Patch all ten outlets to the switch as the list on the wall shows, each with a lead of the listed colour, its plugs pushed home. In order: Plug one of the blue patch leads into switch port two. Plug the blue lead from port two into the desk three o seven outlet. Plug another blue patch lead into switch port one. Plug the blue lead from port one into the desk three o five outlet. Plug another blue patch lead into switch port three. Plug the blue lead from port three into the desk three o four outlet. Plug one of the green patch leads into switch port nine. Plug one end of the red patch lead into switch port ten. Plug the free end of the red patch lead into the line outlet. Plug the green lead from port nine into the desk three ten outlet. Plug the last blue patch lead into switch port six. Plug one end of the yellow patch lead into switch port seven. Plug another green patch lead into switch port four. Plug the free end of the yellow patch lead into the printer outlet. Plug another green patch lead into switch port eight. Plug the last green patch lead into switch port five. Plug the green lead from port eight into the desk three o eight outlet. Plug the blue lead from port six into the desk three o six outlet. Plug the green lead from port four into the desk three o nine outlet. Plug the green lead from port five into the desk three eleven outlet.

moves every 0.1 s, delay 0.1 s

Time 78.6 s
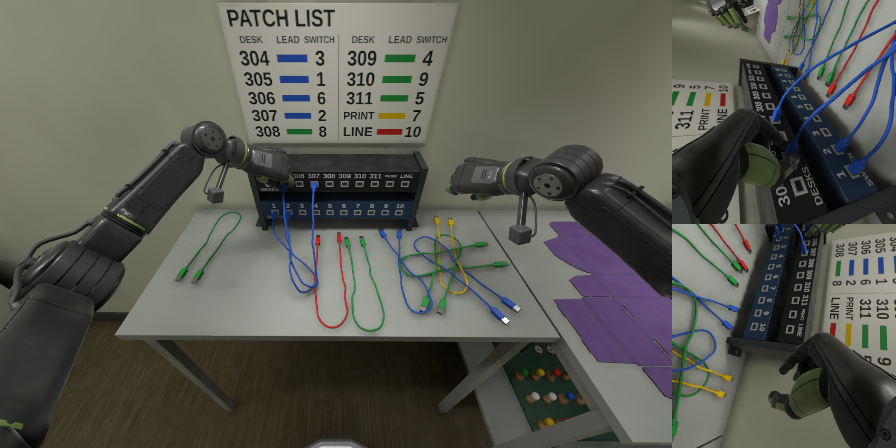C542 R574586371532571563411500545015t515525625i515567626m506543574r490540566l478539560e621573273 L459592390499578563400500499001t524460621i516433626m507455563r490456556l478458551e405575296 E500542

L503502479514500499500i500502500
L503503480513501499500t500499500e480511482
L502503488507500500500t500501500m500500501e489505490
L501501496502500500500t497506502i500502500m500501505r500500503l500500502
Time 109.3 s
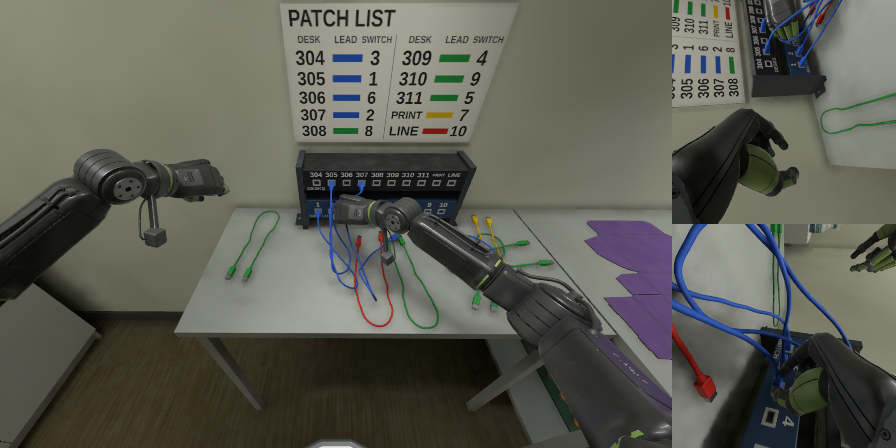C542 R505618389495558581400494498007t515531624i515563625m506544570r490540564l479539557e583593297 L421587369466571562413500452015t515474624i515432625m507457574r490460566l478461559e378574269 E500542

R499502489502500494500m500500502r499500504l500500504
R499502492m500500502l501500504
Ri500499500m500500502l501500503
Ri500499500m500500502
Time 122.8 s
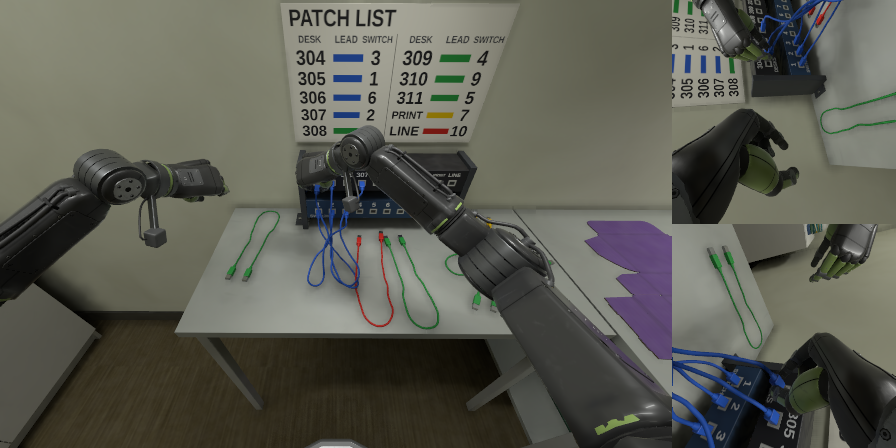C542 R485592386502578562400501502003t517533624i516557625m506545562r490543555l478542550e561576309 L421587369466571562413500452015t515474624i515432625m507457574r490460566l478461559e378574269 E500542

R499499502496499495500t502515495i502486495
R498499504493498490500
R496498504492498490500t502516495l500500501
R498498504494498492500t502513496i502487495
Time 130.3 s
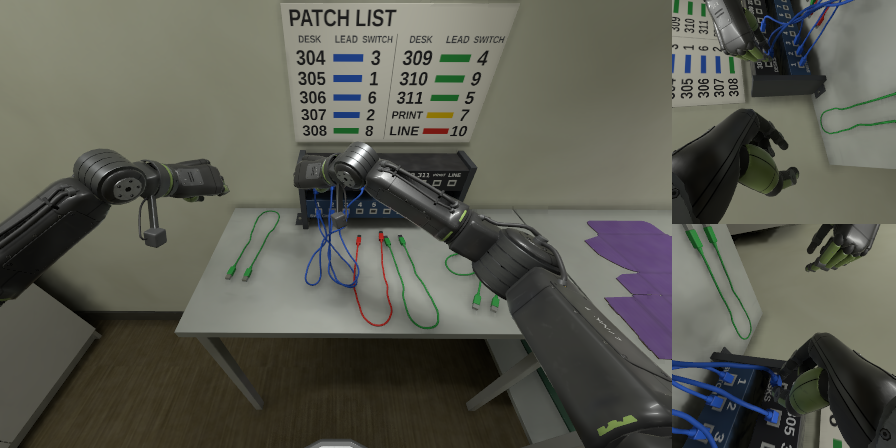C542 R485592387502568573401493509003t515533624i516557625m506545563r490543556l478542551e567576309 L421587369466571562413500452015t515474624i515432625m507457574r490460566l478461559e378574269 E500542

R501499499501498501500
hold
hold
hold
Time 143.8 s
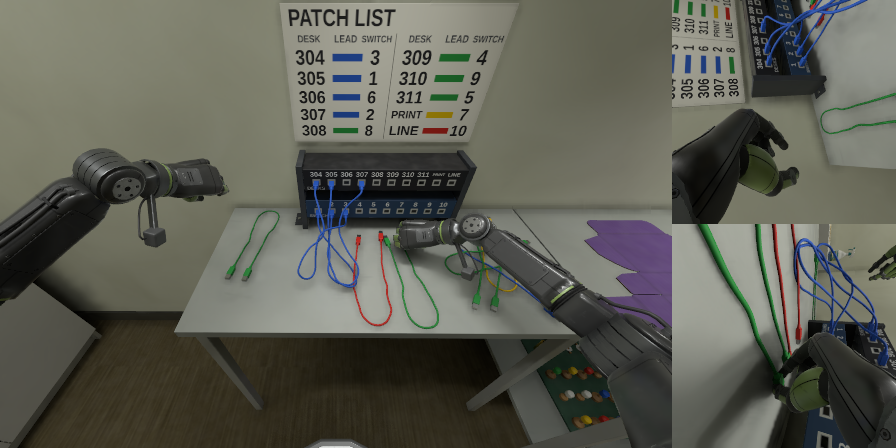C542 R548635381489571570401500485000t515537624i516560625m506544568r490540560l479540554e603593284 L421587369466571562413500452015t515474624i515432625m507457574r490460566l478461559e378574269 E500542

R504481490500501499500
R510465482500503499500m500500497r500501498l500501498
R523461488499505500500
R534466500498506500500m500500497r499501498l500501498
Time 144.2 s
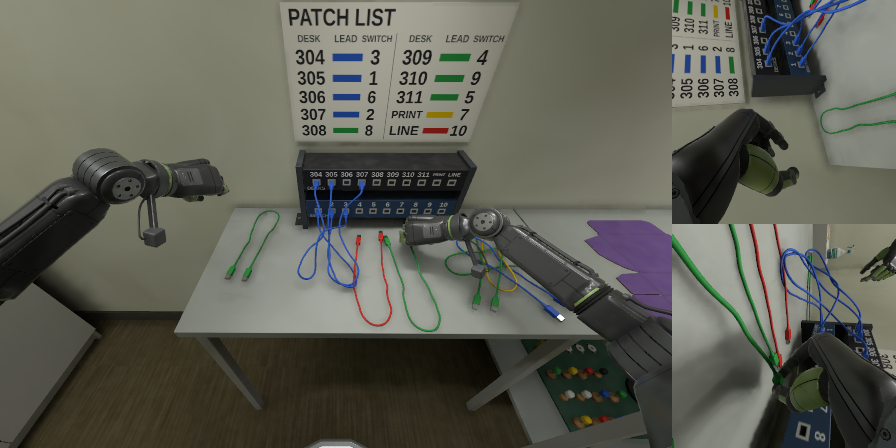C542 R553623376493571570401501489000t515536624i516560625m506544565r490541558l478541552e611587280 L421587369466571562413500452015t515474624i515432625m507457574r490460566l478461559e378574269 E500542

R537472509498506500500
R534478514498506500500e503486504
R520492518499504500500m500501499r500502499e495492510
R507504520
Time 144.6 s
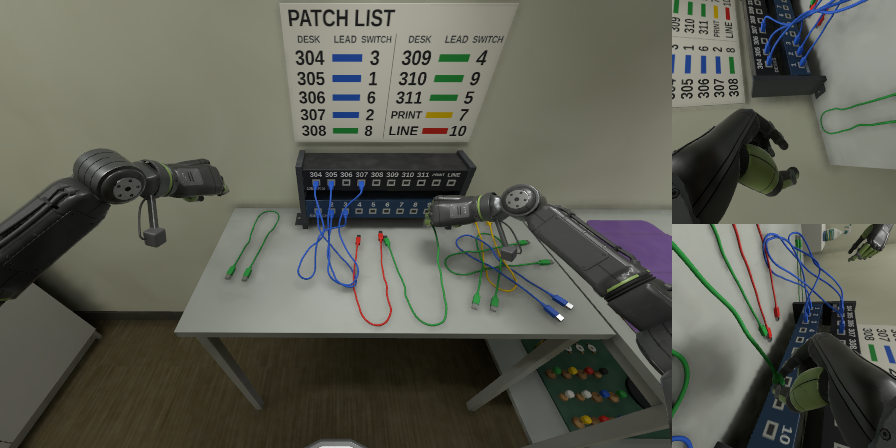C542 R567615383498573568400500497000t515536624i516560625m506544563r490542556l478541551e612582282 L421587369466571562413500452015t515474624i515432625m507457574r490460566l478461559e378574269 E500542

R500506513
hold
R500499499
R500499498500501500500
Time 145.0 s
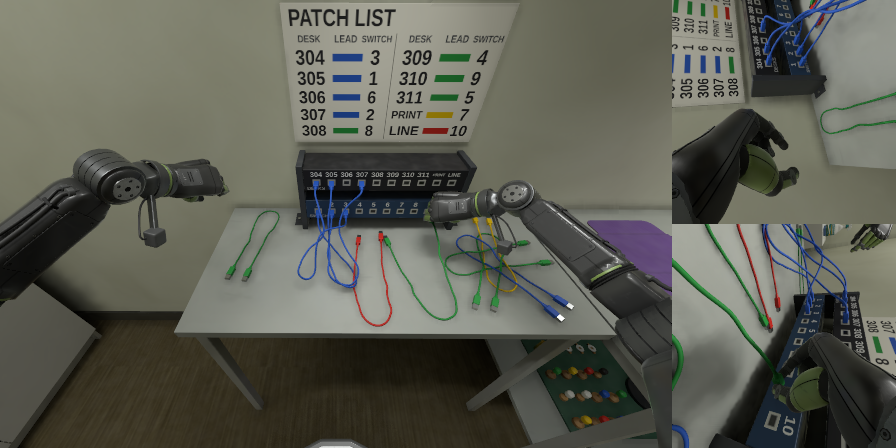C542 R567617386498573568400500497001t515536624i516560625m506545562r490543556l478541551e609583284 L421587369466571562413500452015t515474624i515432625m507457574r490460566l478461559e378574269 E500542

hold
R500499499500500500500
hold
R500499500
R501500503500500503500
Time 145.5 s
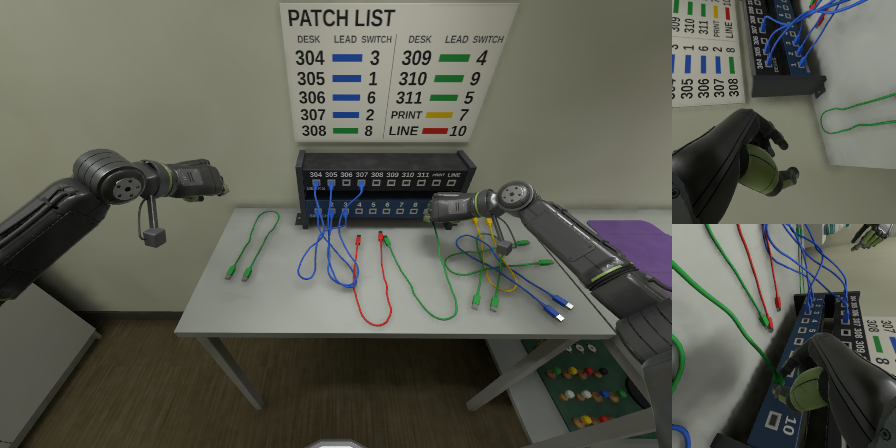C542 R567617386499573568400500498001t515536624i516560625m506545562r490543556l478541551e609583284 L421587369466571562413500452015t515474624i515432625m507457574r490460566l478461559e378574269 E500542

R502500506500500506500t502516495i503484494
R501501506t502515495
R500499505
R500498504
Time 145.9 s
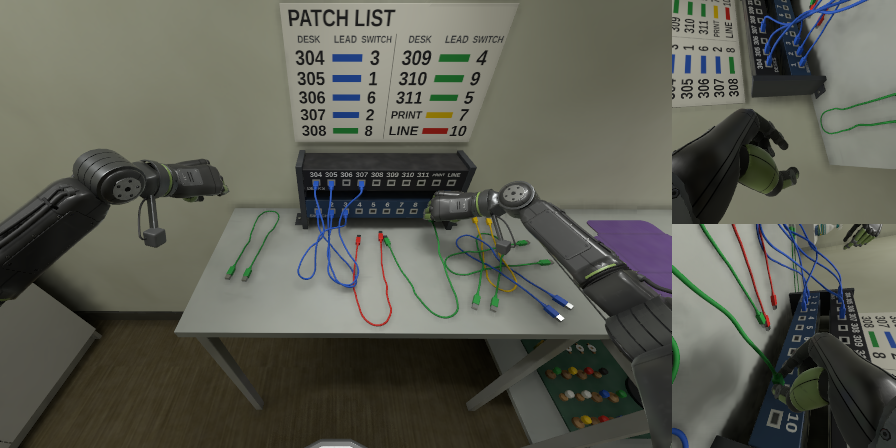C542 R567618389495573568400495498001t515536624i516560625m506545562r490543556l478541551e606584286 L421587369466571562413500452015t515474624i515432625m507457574r490460566l478461559e378574269 E500542

R500498503
R500499502500500501500
hold
hold
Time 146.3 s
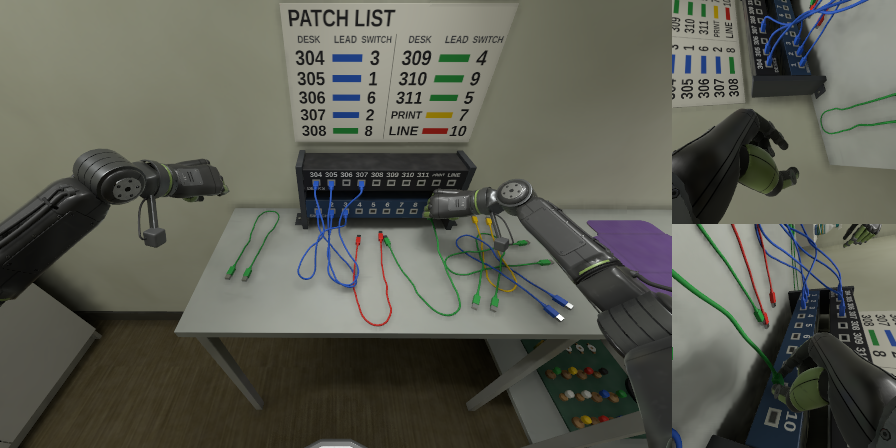C542 R567617390494573568400494498001t515536624i516560625m506545562r490543556l478541551e605584288 L421587369466570562413500452015t515474624i515432625m507457574r490460566l478461559e378574269 E500542

hold
R499499503t502517494i502483494
R499499505i502482493
R499499505
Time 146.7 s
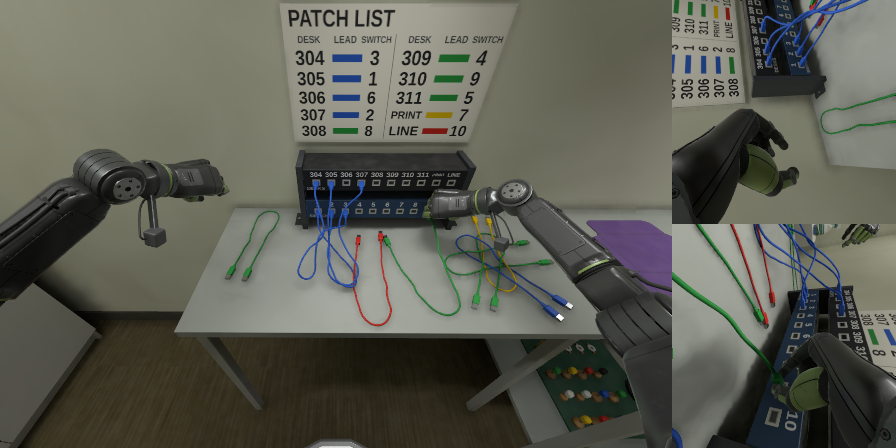C542 R567617391494573568400494498001t516536624i516559625m506545562r490543556l478541551e604584289 L421587369466571562413500452015t515474624i515432625m507457574r490460566l478461559e378574269 E500542

R500499505
R501499504
hold
hold
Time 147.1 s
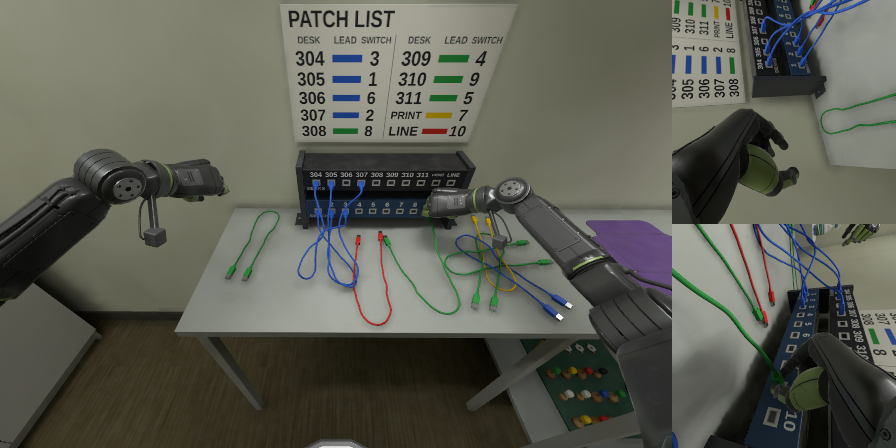C542 R567617392494573568400494497001t517536624i516559625m506545562r490543556l478541551e604584290 L421587369466571562413500452015t515474624i515432625m507457574r490460566l478461559e378574270 E500542

R500498501t500509497i502491497
R500498498t499500500i500500501
R500498498t500498500i500502500
R500498498501500500500t500497500i499503500
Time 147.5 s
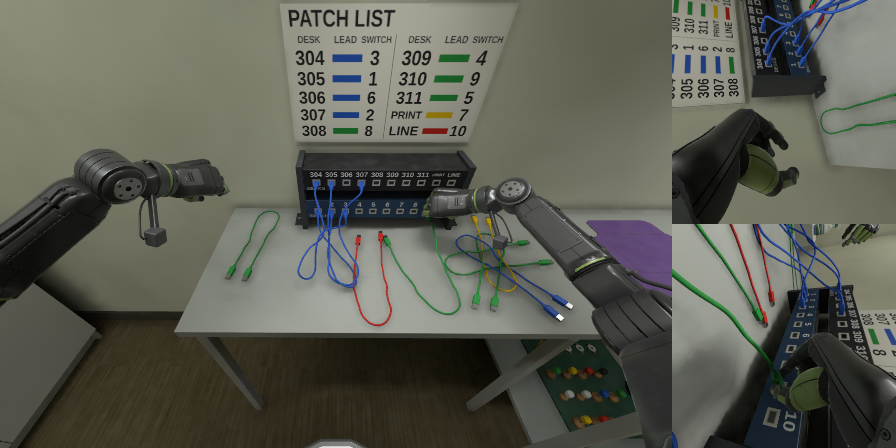C542 R567617391494573568400494498003t517534625i516561626m506545562r490543556l478541551e604584288 L421587369466571562413500452015t515474624i515432625m507457574r490460566l479461559e378574269 E500542

R500500494504500498500t500498500
R500502489507500497500
R499503486508501496500t500498500i500499500m500500502r500499501l500499501
R499502487508501497500t499498500i500499500r500499502l501498503
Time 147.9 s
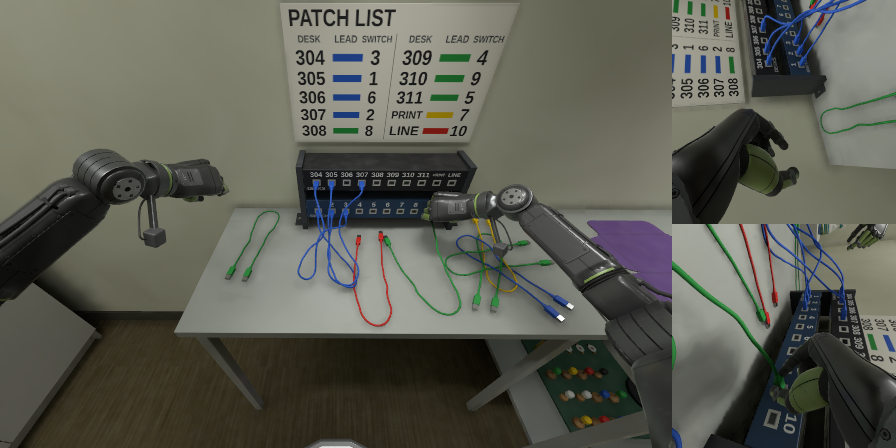C542 R567618388498567574400499498006t517532625i515563625m506545563r490543556l478541551e609586283 L421587369466571562413500452015t515474624i515432625m507457574r490460566l478461559e378574269 E500542

R499501492505500498500m500499507r500498506l501498505
R500499497i500501500m500499504r500499504l500499503
Rt499500500i500501500m500499507r500497504l500500502
Rm500500505r500498504l500500502
